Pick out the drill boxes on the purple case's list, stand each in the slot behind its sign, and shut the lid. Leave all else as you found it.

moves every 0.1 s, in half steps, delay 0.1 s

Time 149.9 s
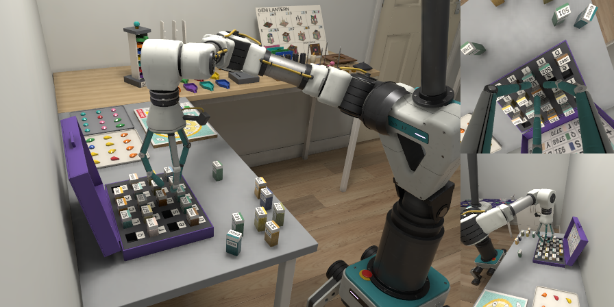C529 R467622436500600500441500419029t500479700i518510699m482510700e501565520

R638500516e511494545
R640502514e511490535
R640502514e510490529
R640502516500498498500e509492524
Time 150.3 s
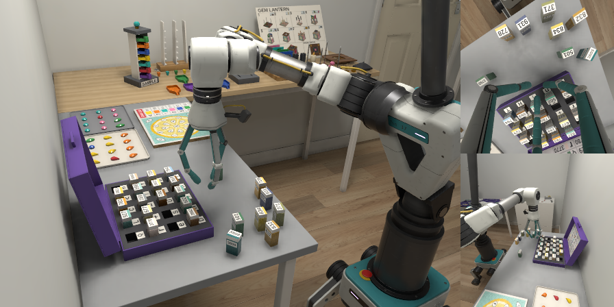C529 R489622438499600499442499419029t500479700i518510699m482510700e503564528

R640504516e511486518
R631502517e509486514
R620502514502498498500e505486503
R590506510e502492502
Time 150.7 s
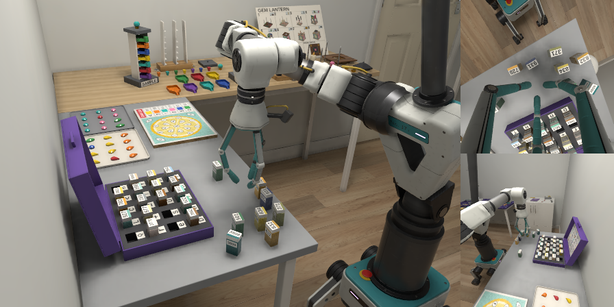C529 R512622441499600500443499418029t500479700i518510699m482510700e505561532

R552514505
R522514501
hold
R504502499500500500500
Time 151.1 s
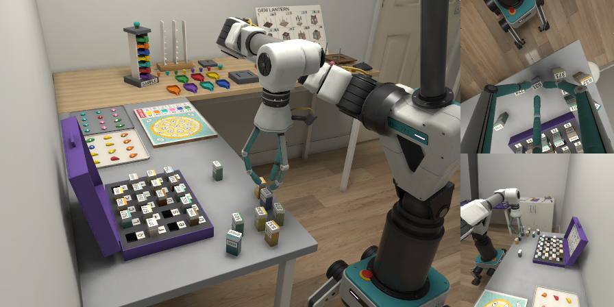C529 R523624442500600500443500418029t500479700i518510699m482510700e505559531

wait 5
R500498500
hold
hold
hold
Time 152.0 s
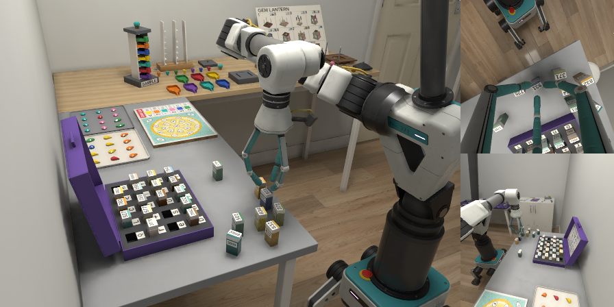C529 R523625442500600500443500418029t500479700i518510699m482510700e505560531

hold
R504520499
R504538501
R504546501
R504538501t500504500i498499500m503499500
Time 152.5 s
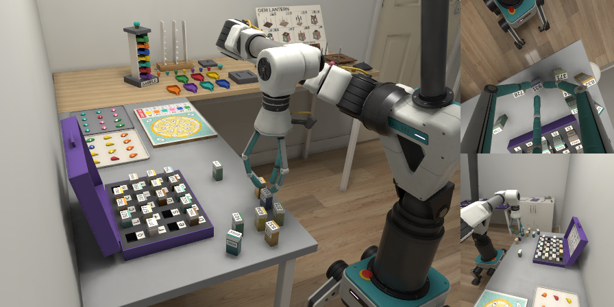C529 R523628442500600500443500418029t500479700i518510699m482510700e504561531

R504522499t500506500i496498500m505497500
R504512499t500506500m505497500
Rt500501500i496498501m501500500
Rt500505498i496498499m505497498
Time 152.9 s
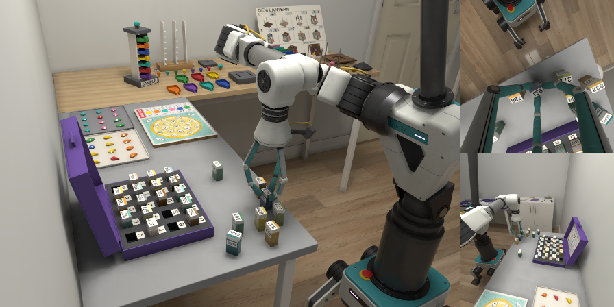C529 R523633442500600500443500418022t500483700i516509699m485509700e503564531

Rt500509497i491495497m511493496
R502492500t500510496i490494495m513491495
R502464500
R498430498t500509497
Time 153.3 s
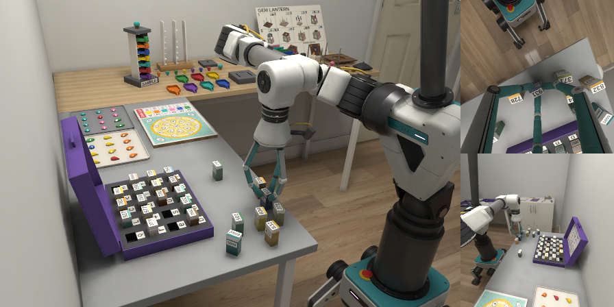C529 R523633442500600500443500418019t500485699i514508699m486509700e503564531

R481402492500502500500e512462502
R460396484e511460494
R424420474500502500500
R395454464
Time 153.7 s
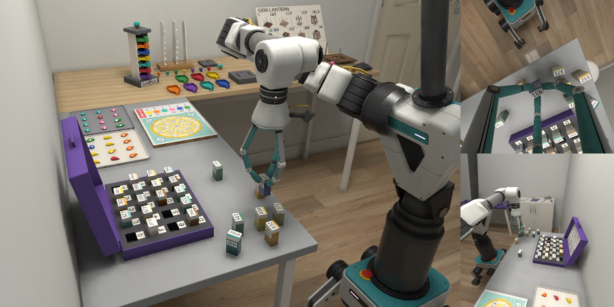C529 R520620441500600500442500418019t500485699i514508699m486509700e505558531

R374484460
R364498458500502500500
R366498458i490494496m513489494e485514452
R366498458t500510497i489494496m514489494
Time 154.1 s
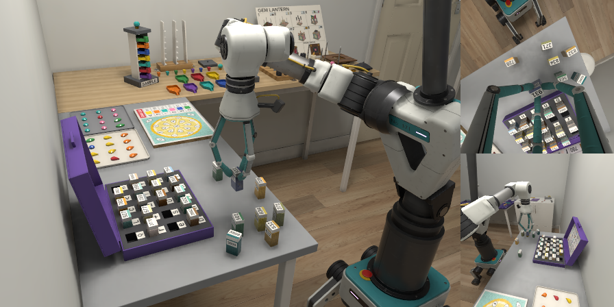C529 R501615435501600500442501418019t500485699i514508699m486509700e504559525

R364498456
R368498457499502504500m513489494
R379498461
R399500467e493512435
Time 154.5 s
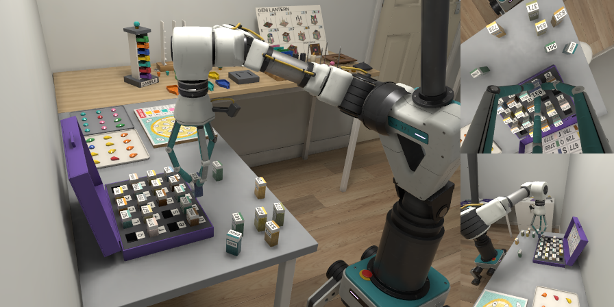C529 R478615428501600500441501419019t500485699i513508698m486509699e501561515

R433506478e497506456
R467512489e498508481
R493510496
hold
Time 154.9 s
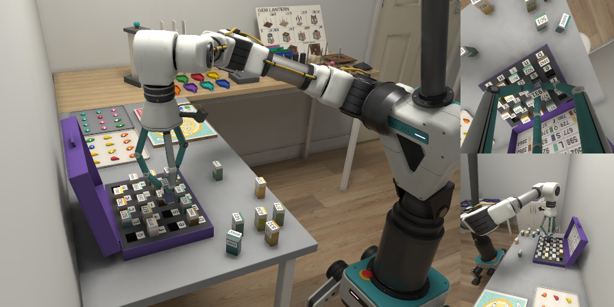C529 R464616424501600500441500419019t500485699i513508698m486509699e501562507

hold
hold
hold
hold
hold
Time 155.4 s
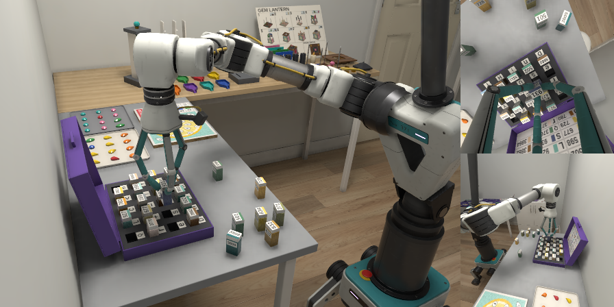C529 R464617424500600500441500419019t500485699i513508698m486509699e500563507

hold
hold
R504496499
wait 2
R504514499503500505500
R506532499505498507500
R506546499
R504546499
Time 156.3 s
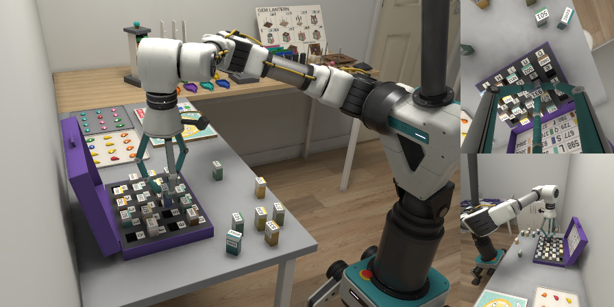C529 R464620424497600501441500419019t500485699i513508698m486509699e500563507

R502542500
R502538498i490494496m513488494
R502534498
R504530499
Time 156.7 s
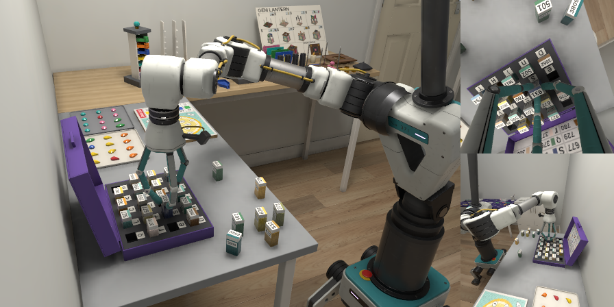C529 R464628424497600502442500419019t500485699i513508698m486508699e499568508

R504520501
hold
hold
hold
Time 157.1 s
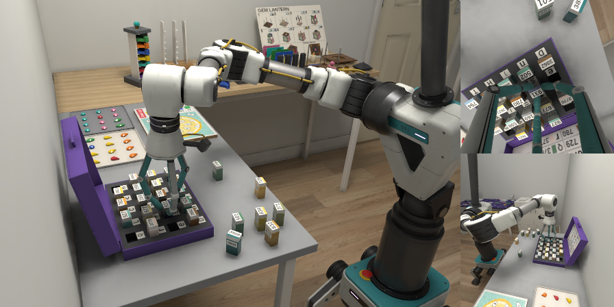C529 R464631424497600502442500419019t500485699i513508698m486508699e499569509

Rt500508498i493495498m510491496
Rt500503500i498498500m503497499
Rt500499500i500501500m499500500
Ri501501500m499501500
Rt500498499i502501499m499501499
